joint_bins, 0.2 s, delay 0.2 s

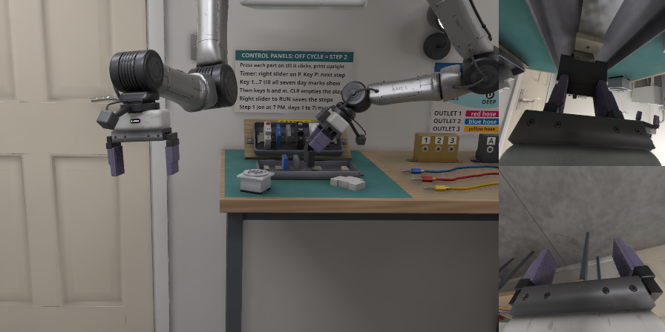R joints 18 -8 9 89 -5 -101 170, 515 -219 140, 8 9 -99, 4 -100 -9, 94. L joints -16 39 -97 116 -44 -44 38, -91 33 84, 16 -62 -77, 96 27 -1, 44. Torso joints 760. Base. Camera 1403 165 377, -95 -20 -24, -21 98 2

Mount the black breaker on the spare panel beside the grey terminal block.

128 128 128 128 128 128 128 255 128 128 128 128 128 129 128 92 128 128 128 128
